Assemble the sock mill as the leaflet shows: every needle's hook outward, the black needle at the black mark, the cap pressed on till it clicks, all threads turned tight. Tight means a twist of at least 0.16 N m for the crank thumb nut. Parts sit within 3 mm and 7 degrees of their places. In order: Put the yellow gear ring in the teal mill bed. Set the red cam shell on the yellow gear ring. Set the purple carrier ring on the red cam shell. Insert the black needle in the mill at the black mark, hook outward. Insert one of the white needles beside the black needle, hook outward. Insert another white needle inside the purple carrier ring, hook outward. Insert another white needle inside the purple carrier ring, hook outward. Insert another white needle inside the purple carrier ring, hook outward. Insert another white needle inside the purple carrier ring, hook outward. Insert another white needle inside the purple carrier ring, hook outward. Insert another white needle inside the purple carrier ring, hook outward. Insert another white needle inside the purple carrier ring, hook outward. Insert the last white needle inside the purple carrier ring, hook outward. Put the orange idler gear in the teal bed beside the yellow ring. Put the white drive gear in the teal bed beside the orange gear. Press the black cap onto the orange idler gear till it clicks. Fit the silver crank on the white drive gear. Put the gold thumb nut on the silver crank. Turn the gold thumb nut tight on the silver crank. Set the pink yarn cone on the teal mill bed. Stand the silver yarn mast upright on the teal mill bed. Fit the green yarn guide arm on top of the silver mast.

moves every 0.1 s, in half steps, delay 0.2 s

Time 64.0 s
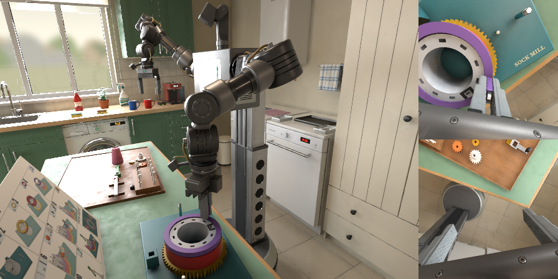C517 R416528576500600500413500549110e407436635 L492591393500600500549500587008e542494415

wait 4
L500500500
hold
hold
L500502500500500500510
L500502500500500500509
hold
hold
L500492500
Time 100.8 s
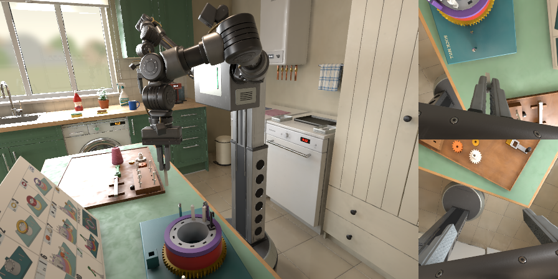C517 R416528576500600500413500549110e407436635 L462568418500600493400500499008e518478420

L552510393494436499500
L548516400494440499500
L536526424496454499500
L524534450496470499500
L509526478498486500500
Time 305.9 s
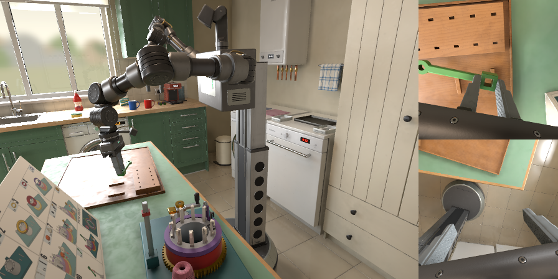C517 R418527596500600500423500564110e421436656 L410586459512599501501500400025e456491449

L561458389498542500500
L559458391498542500500
L559456389498544500500
L559458391498544500500
L561458389498544500500
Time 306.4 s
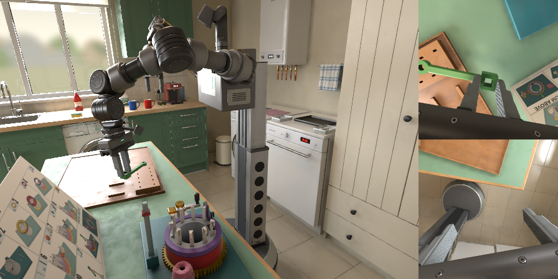C517 R418527596500600500423500564110e421436656 L425576431510599496464500407025e474481434

L561458391496544499500
L561456391496544499500
L559456391497542497500e553488477
L559456389497542497500
L559458389497544497500
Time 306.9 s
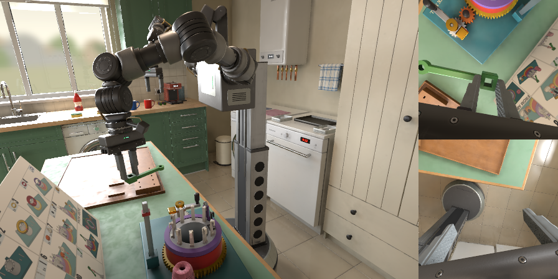C517 R418527596500600500423500564110e421436656 L440565404508599491432498427025e490474425

L559464391495544497500e532500487
L555472398495542497500e521510489
L544494418497532497500e512522491
L530512443497522497500e506528491
L515516471497512497500
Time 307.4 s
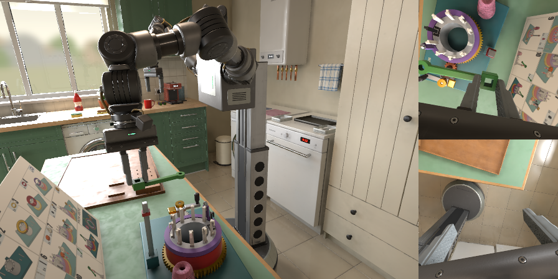C517 R418527596500600500423500564110e421435656 L454556377506599486410499457025e499474421

hold
hold
hold
L500500502
hold
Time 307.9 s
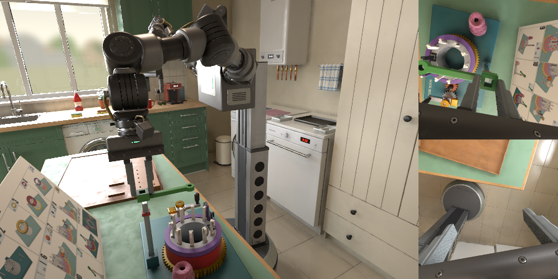C517 R418527596500600500423500564110e421435656 L458558369506598484406500466025e500478420

hold
hold
hold
L500500502
L499506504
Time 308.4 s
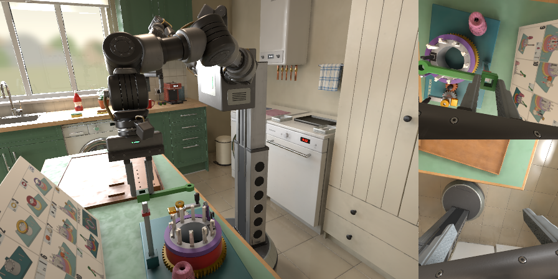C517 R418527596500600500423500564110e421435656 L458558369505598484406500466025e500478420

L499510504
L500512502
L500512502
L501512502
L501512502
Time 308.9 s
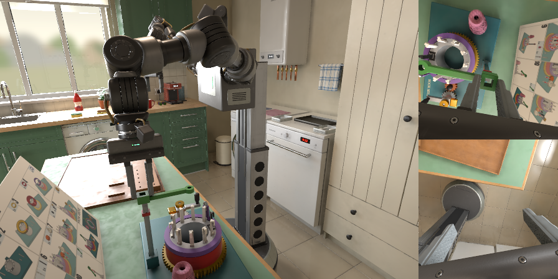C517 R418527596500600500423500564110e421435656 L458560369506598484406500466025e500479420

L500512500
L500512500
L500510500
L500510500
hold
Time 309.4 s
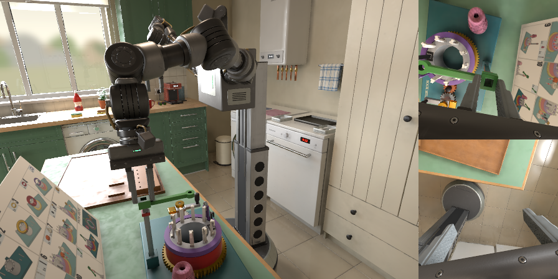C517 R418527596500600500423500564110e421435656 L458563370506598484406500466025e500480419

hold
hold
L498502501
L498506500
L496510499
L494510499
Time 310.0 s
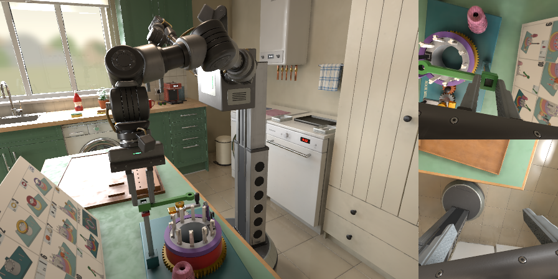C517 R418527596500600500423500564110e421435656 L458564370505598484406500466025e500481419

L492506498
L494502499
L496500499500500502500
hold
hold
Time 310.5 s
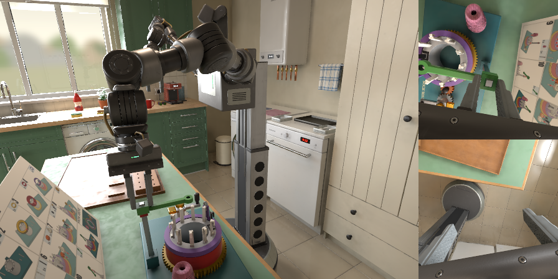C517 R418527596500600500423500564110e421435656 L457566369506598484406500466025e498483420

L499500498500500500510
L499500498500500500505
L500500500
L503500503
L505500503
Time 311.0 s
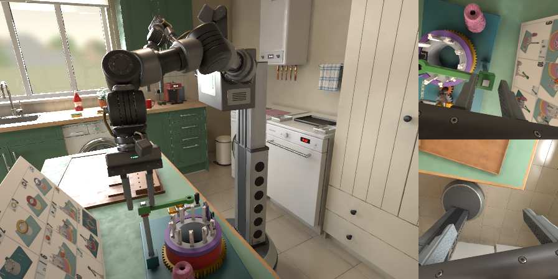C517 R418527596500600500423500564110e421435656 L457566369506599484406500466035e497483420

L506500501
L506500501
L504500501
hold
L501498502
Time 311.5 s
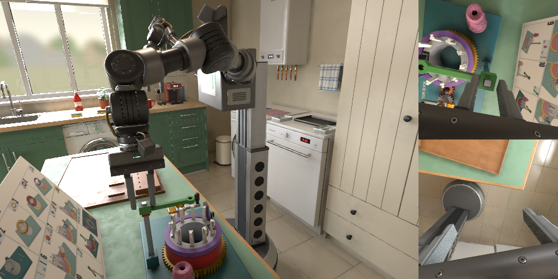C517 R418527596500600500423500564110e421435656 L458566369505599484406500466030e499482419

hold
L502496500
L502474499
L500448500500500500540
L500424502500500500540
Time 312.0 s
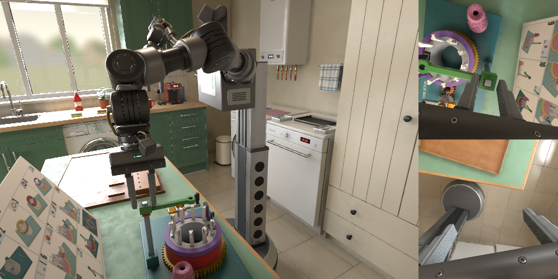C517 R418527596500600500423500564110e421435656 L458566370505599484406500466030e500482419

L500416502500500500540
L500420502500500500540
L502436500500500500533
L502464500
L500486500
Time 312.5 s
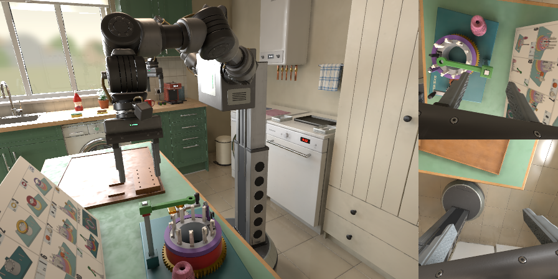C517 R418527596500600500423500564110e421435656 L458547370505599484406499466069e500474421

hold
hold
hold
hold
hold
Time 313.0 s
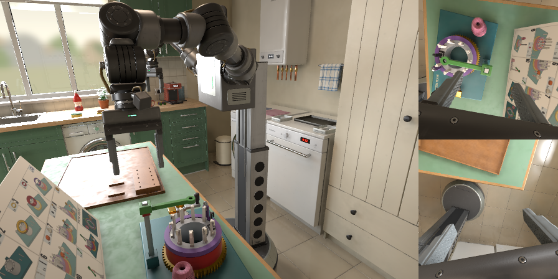C517 R418527596500600500423500564110e421435656 L458544370505599484406499466080e499471422

hold
hold
hold
hold
hold
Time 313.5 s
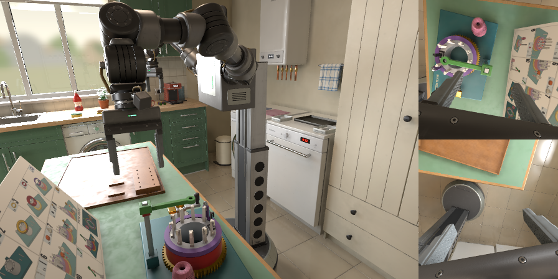C517 R418527596500600500423500564110e421435656 L458544370505599484406499466080e499471422

done
